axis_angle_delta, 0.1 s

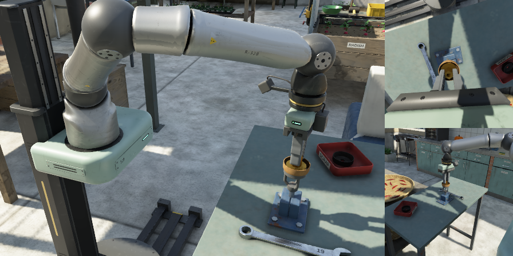R 605 -44 160, 0 0 -100, 16 99 0, 19. Camera 625 -705 576, -32 82 -48, 93 36 -2

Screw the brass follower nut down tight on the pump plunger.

position: 0.0 0.1 0.0; rotation: 0.00 0.00 -1.00 12.0; gripper: 0.0
